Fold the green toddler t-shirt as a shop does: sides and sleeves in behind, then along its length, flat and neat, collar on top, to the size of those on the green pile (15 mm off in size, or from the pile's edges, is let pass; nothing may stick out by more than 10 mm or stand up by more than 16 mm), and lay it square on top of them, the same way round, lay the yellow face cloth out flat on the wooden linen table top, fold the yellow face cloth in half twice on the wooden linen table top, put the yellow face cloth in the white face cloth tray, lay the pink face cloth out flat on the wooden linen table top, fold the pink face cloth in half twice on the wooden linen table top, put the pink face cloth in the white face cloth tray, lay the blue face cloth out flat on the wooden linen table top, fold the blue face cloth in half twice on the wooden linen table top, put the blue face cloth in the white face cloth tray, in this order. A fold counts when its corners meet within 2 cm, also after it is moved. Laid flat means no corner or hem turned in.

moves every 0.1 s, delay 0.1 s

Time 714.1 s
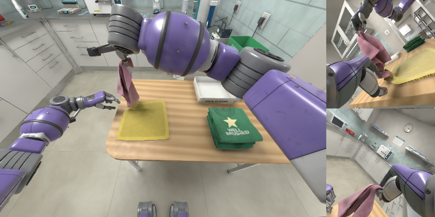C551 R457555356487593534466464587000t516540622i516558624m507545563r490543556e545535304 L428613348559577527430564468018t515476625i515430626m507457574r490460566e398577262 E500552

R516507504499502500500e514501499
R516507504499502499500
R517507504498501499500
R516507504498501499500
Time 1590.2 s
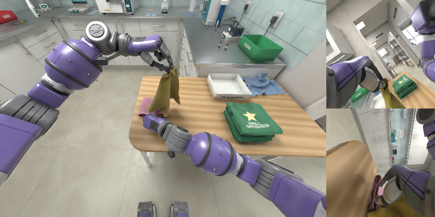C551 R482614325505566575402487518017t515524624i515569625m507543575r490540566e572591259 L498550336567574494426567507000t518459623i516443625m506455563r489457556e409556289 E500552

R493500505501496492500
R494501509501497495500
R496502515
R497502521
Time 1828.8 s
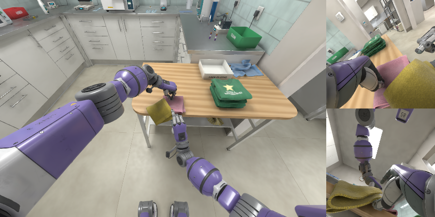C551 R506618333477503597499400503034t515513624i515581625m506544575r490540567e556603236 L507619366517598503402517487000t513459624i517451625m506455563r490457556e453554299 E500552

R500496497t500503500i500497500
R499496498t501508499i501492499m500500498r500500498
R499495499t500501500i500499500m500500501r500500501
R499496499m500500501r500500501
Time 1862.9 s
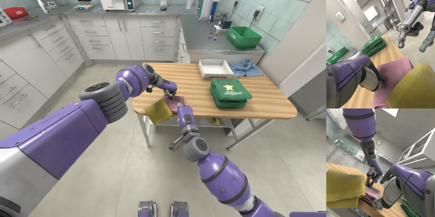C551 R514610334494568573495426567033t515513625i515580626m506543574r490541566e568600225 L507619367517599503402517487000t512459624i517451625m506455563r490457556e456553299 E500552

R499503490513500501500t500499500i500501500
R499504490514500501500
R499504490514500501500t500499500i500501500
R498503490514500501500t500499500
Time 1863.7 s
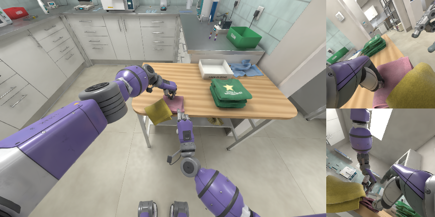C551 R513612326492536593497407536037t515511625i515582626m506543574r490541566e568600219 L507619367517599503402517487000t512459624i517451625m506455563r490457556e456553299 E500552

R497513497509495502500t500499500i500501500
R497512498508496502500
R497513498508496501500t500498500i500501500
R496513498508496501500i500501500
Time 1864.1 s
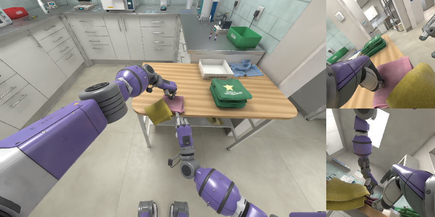C551 R511616325485524596497403524038t515510625i515583626m506543574r490541566e569600225 L507619367517599503402517487000t512459624i517451625m506455563r490457556e456553299 E500552

R496513497509496502500i500502500
R496512498509496502500
R497512498508496501500i500501500
R498508499505497500500
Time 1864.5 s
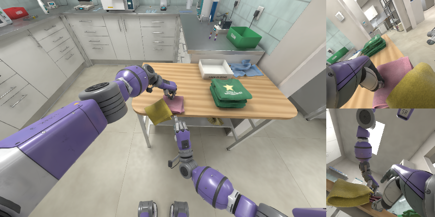C551 R510621324479511597498401511040t515509625i515585626m506543574r490541566e566601231 L507619367517599503402517487000t512459624i517451625m506455563r490457556e456553299 E500552

R499503499
hold
hold
hold
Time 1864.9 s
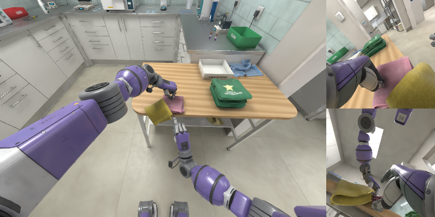C551 R509622323476507597498400506041t515509625i515585626m506543574r490541566e564601234 L507619367517599503402517487000t512459624i517451625m506455563r490457556e456553299 E500552

hold
hold
R501501501
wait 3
R494502507501500501500t500498500i500501500
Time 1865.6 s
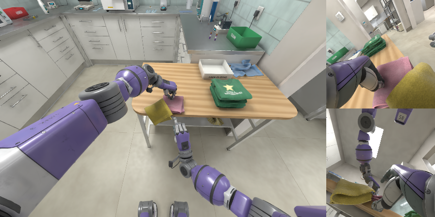C551 R509623323476507597498400507041t515509625i515585626m506543574r490541566e564601234 L507619367517599503402517487000t512459624i517451625m506455563r490457556e456553299 E500552

R489505513t500497500i500503500
R487506517502500501500
R488506516502500501500
R492503513
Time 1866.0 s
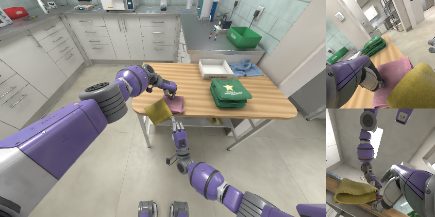C551 R505624328476504597499400504044t515506625i515588626m506543574r490541566e556602240 L507619367517599503402517487000t512459624i517451625m506455563r490457556e456553299 E500552

R496501511
R499500510
R499500509
R499500509
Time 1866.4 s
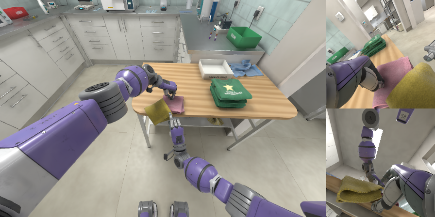C551 R504625333476503597500400503045t515506625i515588626m506543574r490541566e554602243 L507619367517599503402517487000t512459624i517451625m506455563r490457556e456553299 E500552

R499499509t500501500i500499500
R500498506t500503500i500497500
R500495502t500501500i500499500
R500494500t500501500i500498500
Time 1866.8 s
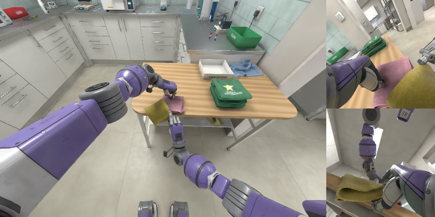C551 R503624336476503597500400503043t515507625i515587626m506543574r490541566e553602245 L507619367517599503402517487000t512459624i517451625m506455563r490457556e456553299 E500552

R500494500t500506500i500494500m500500498r500500498
R500495498t500502500i500498500m500500501r500500501
R500497496t500503500i500497500m500501500r500499500
R500498495t500500499i500499500m500500501r500500501
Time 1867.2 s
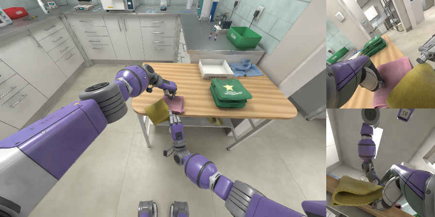C551 R503622335476504597500400504037t515511625i515583626m506543574r490541565e555602243 L507619367517599503402517487000t512459624i517451625m506455563r490457556e456553299 E500552

R500497495t500501500i500497500
R500498495t501506500i501492500m500500498r500500498
R500498495t500504500i500497500m500500501r500500501
R500498495t500504500i500497500m500500501r500500501
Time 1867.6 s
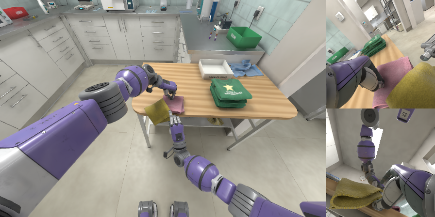C551 R503621333476504597500400504031t515514625i515577626m506544573r490540565e556602241 L507619367517599503402517487000t512459624i517451625m506455563r490457556e456553299 E500552

R500498495t500501500i500499500
R500498496i500498500
R500499497t500505499i500493499m500500498r500500498
R500499497t500504500i500496500m499500500r500499500
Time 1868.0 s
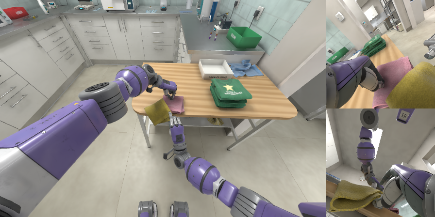C551 R503620331476504597500400504028t515516624i515576626m506544574r490540566e557602240 L507619367517599503402517487000t512459624i517451625m506455563r490457556e456553299 E500552

Rt500505500i500496500m500500501
R500500499t500503500m500500501r500500501
R500502500t500504500i500495500
R500503500t500504500
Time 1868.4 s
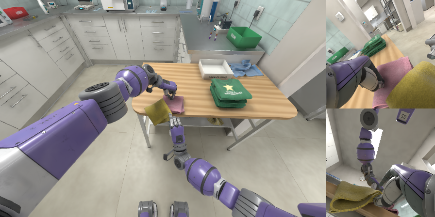C551 R503620331476504597500400504021t515521624i515571625m506543574r490540566e558602239 L507619367517599503402517487000t512459624i517451625m506455563r490457556e456553299 E500552

R500503500t500504500i500495500
R500503500t500504500
R500503500t500504500i500495500
R500503500t500504500
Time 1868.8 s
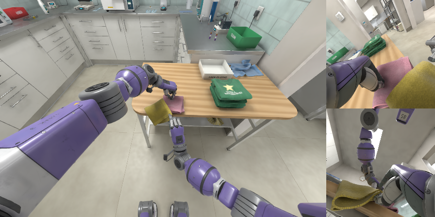C551 R503621330476504597500400504013t515526624i516566626m506543574r490540566e557602240 L507619367517599503402517487000t512459624i517451625m506455563r490457556e456553299 E500552

R500503500t500504500i500495500
R500503500t500504500
R500503500t499504500i500496500
R500503500t499504500i500497500
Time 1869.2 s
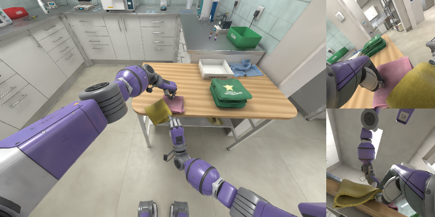C551 R503622330476503597500400503007t515530624i516561626m506543574r490540566e556602240 L507619367517599503402517487000t512459624i517451625m506455563r490457556e456553299 E500552

R500503500t500504500i501495500
R500503500t500504500i500494500
R500503500t500504500i500494500
Rt500504500i501494499
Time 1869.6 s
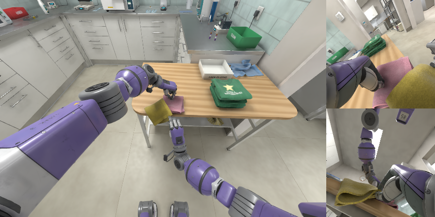C551 R503623330476504597500400504000t515535624i516555626m506543574r490540566e555602240 L507619367517599503402517487000t512459624i517451625m506455563r490457556e456553299 E500552

Rt500505500i501493498
Rt500506500i501493498
Rt500507499
R500501500
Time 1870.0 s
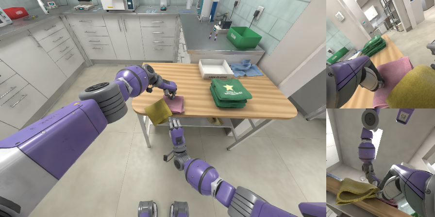C551 R503624330476504597500400504000t515537626i516553626m506543574r490540566e555602240 L507619367517599503402517487000t512459624i517451625m506455563r490457556e456553299 E500552

Rt501511496i502489496m500500498r500500498
Rt501514495i502486495m500500497r500500497
Rm500500497r500500497
Rm500500497r500500497
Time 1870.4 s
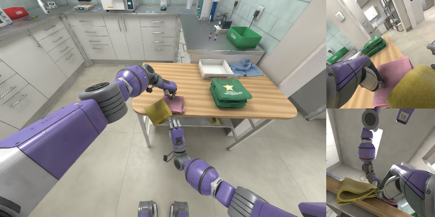C551 R503624330476504597500400504000t515538625i516553626m506543572r490540564e555602240 L507619367517599503402517487000t512459624i517451625m506455563r490457556e456553299 E500552

Rm500500497r500500497
Rm500500497r500500497
Rm500500497r500500497
Rm500500497r500501497
